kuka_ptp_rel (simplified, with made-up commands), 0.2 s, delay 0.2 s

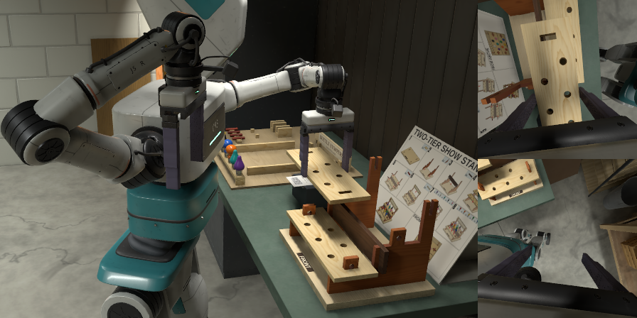R joints 27 119 29 122 150 -115 47, 180 -320 371, 0 0 -100, 0 -100 0, 128. L joints 102 39 -81 108 102 -104 9, 414 155 201, 2 2 -100, -89 -46 -3, 107. Torso joints 391. Base. Camera 498 -1252 786, -21 90 -37, 97 23 2

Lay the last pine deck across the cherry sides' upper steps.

L: PTP_REL {A1 -0.26, A2 -8.02, A3 -0.73, A4 -11.78, A5 -2.24, A6 0.20, A7 -4.03}
L: GRIP(97.1)
